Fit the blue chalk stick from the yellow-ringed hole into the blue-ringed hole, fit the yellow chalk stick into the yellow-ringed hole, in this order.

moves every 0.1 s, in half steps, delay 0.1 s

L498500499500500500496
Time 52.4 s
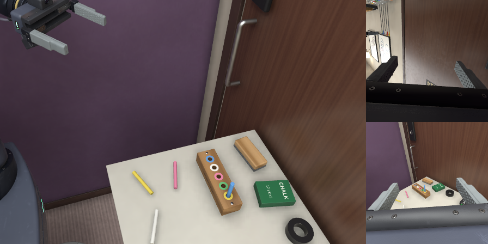C547 R515587260538515592593499462110e437529230 L458586382589510456544500590110e377526360

R498498499 L507506495510500499500
L520516488526502498489
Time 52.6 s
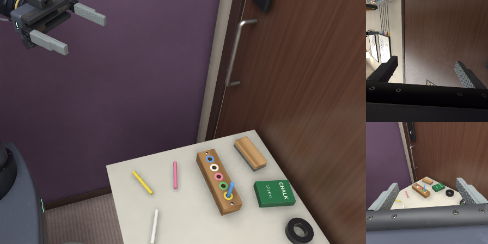C547 R515587260538515592593499462110e437529230 L459587382590510457544497590110e377526360

L537528479545506498500
R499500502 L550538473561508497482
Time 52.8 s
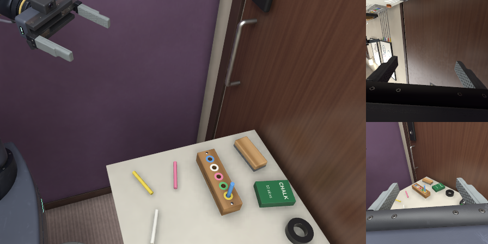C547 R514587259538515592593499462110e437529230 L463590380589516457545484588110e376527360

L559544469571512496500
L560546467575514496475
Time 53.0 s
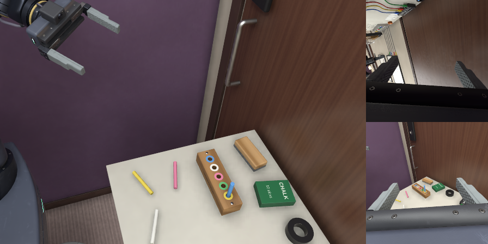C547 R515587260538515592593499462110e437529230 L469594377587525459548462579110e375527361

L560546467574518498500
L560548467574520498475
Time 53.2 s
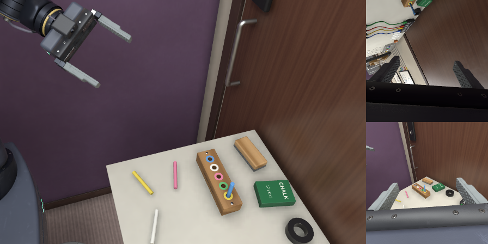C547 R515587260538515592593499462110e437529230 L475599373585535461552443563089e375527364

L561546468572524499500
L559546469571528500493
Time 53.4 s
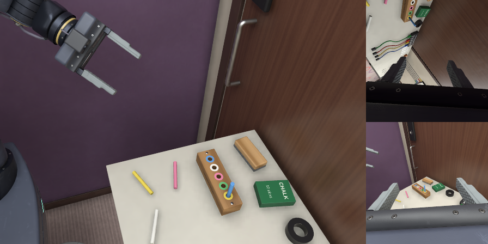C547 R515587260538515592593499462110e437529230 L482604370582545464557429542078e377528370

L559546469570532502500
L557548468569534504493
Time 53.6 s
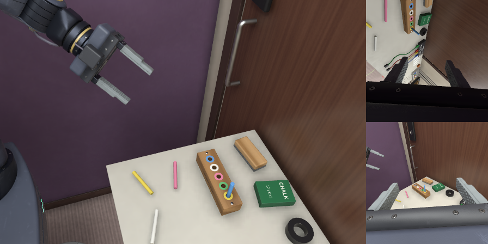C547 R515587260538515591593499462110e437529230 L486608367579551467560423522071e379528373

L552540472560532504500
L545532477549528502500
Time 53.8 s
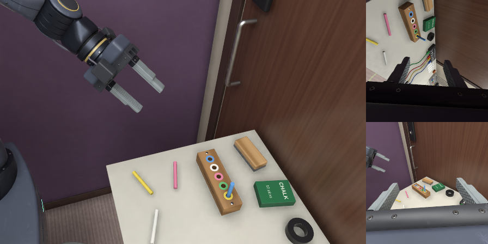C547 R515587260538515591593499462110e437529230 L492613364574560471562422496064e385530380

L538526480540524502500
L537526479540526502493
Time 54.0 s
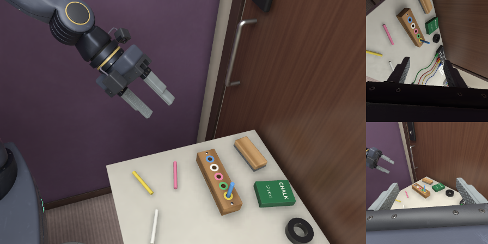C547 R515587260538515591593499462110e437529230 L497616362571565474561424478064e391531385

L539530478544530504500
L543534476549534507493
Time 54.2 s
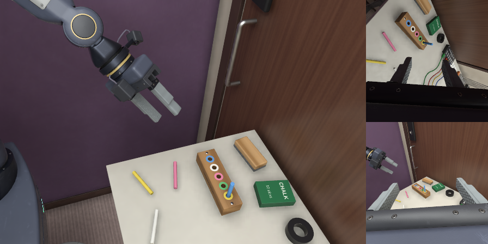C547 R515587260538515591593499462110e437529230 L501619360568570477559429461057e398531385

L548536472550540509500
L554540468551544510494e594506454
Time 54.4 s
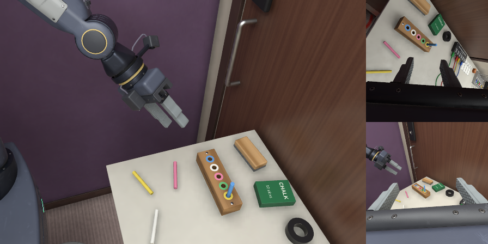C547 R515587260538515591592499462110e437529230 L506623357563575481555440442050e406531382

L559542469550546512500
L560542467548546513494
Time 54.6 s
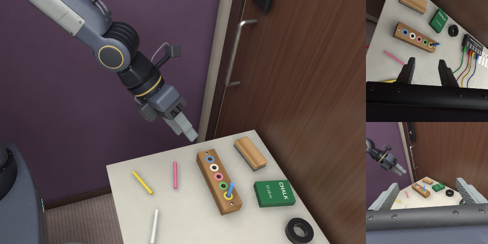C547 R515587260538515591593499462110e437529230 L514628353555582486543458420044e421532375

L563542464544546515500
L566544464540544515496
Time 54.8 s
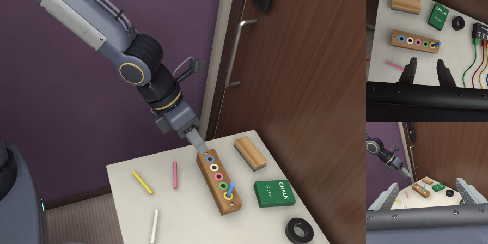C547 R515587260538515591593499462110e437529230 L519632350551586490534470411038e426533372

L569544463534542512500
L563538464528536511500
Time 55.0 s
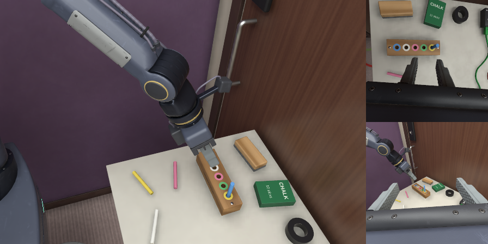C547 R515587260538515591593499462110e437529230 L526637346544590495521484403034e436537368

L552530469522528510500
L538522478514520508500
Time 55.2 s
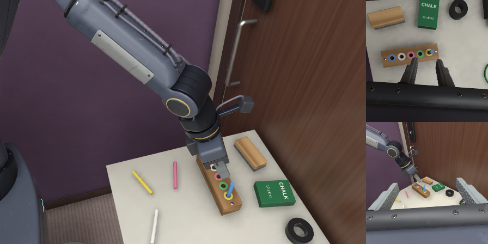C547 R515587260538515591593499462110e437529230 L534641342539592499507496400034e448545362

L520512488507512504500
L508504498504506500497
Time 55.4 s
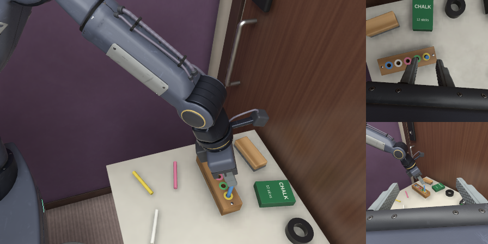C547 R515587259538515591593499462110e437529230 L537643340537593500502499400034e451547361

L500498500501502498497
L498498499500500500497
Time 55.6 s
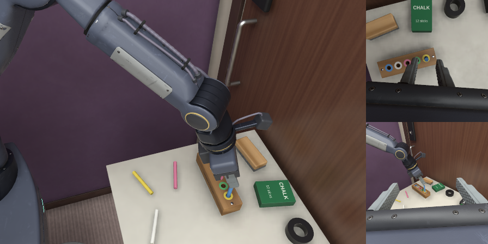C547 R515587260538515592593499462110e437529230 L537643340537593500501500400031e452548361

R497498501
hold
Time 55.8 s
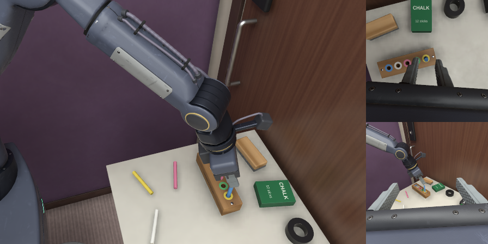C547 R515587260538515592593499462110e437529230 L537643340537593500501500400031e452548361

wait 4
L496498503
hold
L496498503
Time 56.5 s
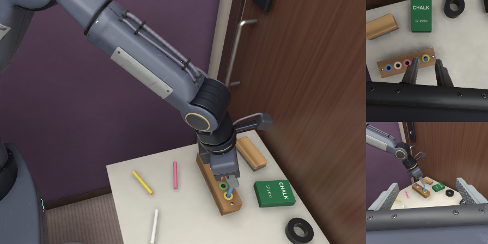C547 R515587259538515592593499462110e437529230 L537643340537593500501500400031e452548361

hold
hold
L502514501501500498497
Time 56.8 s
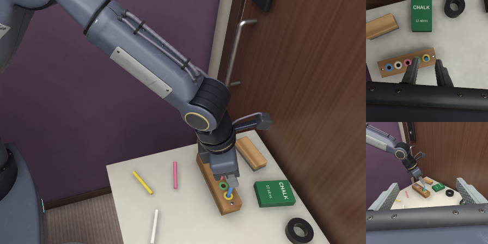C547 R515587259538515592593499462110e437529230 L537643340537593500501500400031e452548361

L508532502499500497494
L509550500
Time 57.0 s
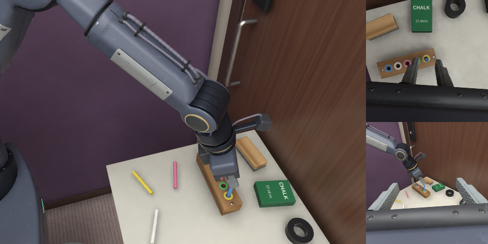C547 R515587259538515592593499462110e437529230 L537645340538593501501500400031e452548361

L510552503
L503546502
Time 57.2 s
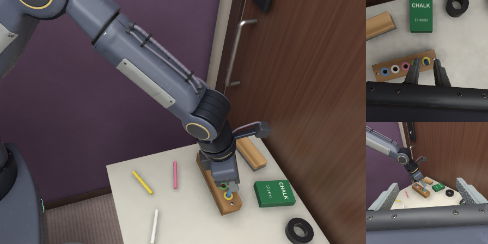C547 R515587259538515592593499462110e437529230 L539651340538593500501500400025e455550360

L499534502
L497518501
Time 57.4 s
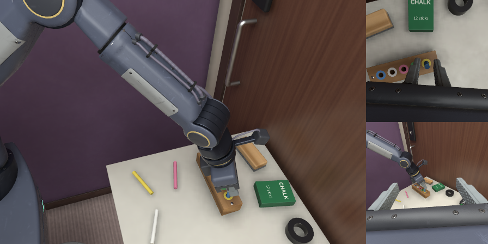C547 R515587259538515592593499462110e437529230 L539656340538593500501500400025e457553359

hold
hold
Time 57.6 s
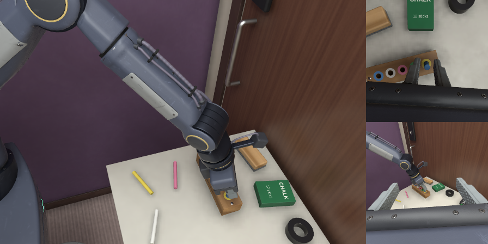C547 R515587259538515592593499462110e437529230 L539657340538592500501500400025e458554359

L497498501500500500495
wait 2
L497498501500500500495
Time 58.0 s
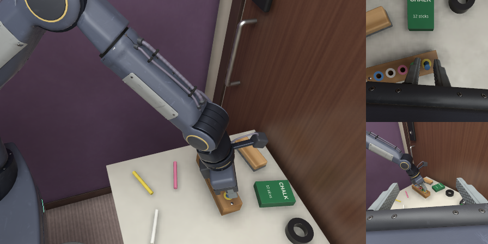C547 R515587259538515592593499462110e437529230 L539657340538593500501500400020e458554359

hold
L497498501500500500495
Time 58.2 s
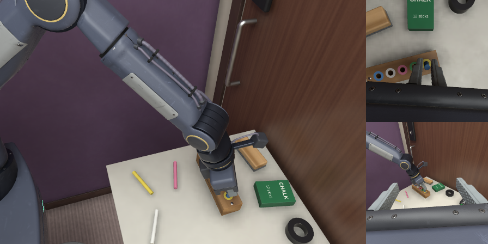C547 R515587259538515592593499462110e437529230 L539657340538593500501500400015e458554359

hold
L499500502500500500497
